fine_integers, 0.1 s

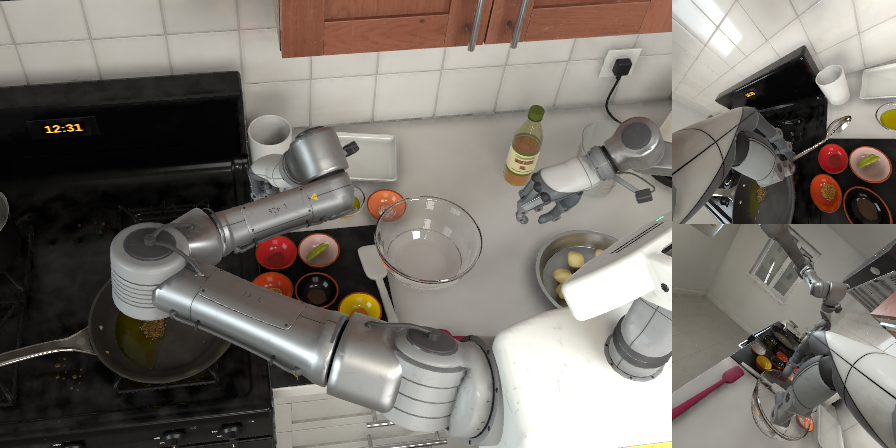R 520 -92 245, -1 33 -94, -13 94 33, 13, tips 16 30 122, 17 72 124, 7 47 80, -11 44 71. L 593 374 266, -10 4 -99, -78 -63 5, 0, tips 17 -42 134, 26 -56 135, 7 -56 134, -11 -47 60. Camera -351 432 1433, 60 -11 -79, -14 -99 3
51980,-9229,24479,-2041,30746,5223,1350,1627,2969,12192,1749,7224,12415,705,4654,8014,-1108,4374,7088,59305,37386,26571,28227,-13579,-1706,0,1719,-4221,13391,2600,-5570,13506,704,-5610,13423,-1075,-4696,6028

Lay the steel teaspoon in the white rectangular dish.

51989,-9215,24482,-2041,30748,5219,1343,1623,3012,12173,1756,7260,12350,702,4696,7959,-1107,4373,7097,61689,34813,27270,26860,-15792,-1087,0,1315,-5306,13008,2426,-4956,13255,607,-5292,13281,-1073,-4625,6062
